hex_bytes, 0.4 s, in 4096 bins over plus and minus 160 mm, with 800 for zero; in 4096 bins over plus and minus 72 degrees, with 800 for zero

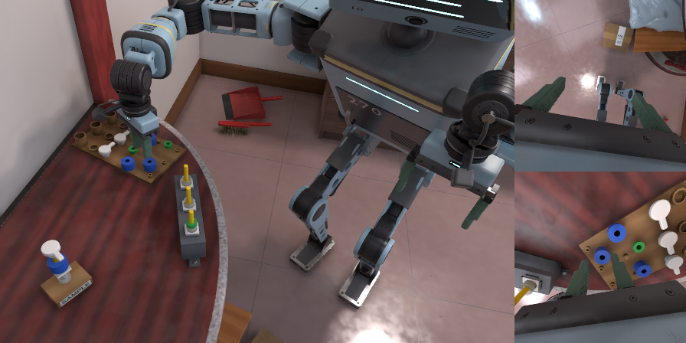R -233 715 782, 0 100 0, -70 0 72, 36. L 350 507 465, 0 100 0, -77 0 63, 110. Base. Camera 805, 6 70 71, 100 -9 0

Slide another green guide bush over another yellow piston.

75EB8C98B7FE7FE819ACD800800800800800800000800800800
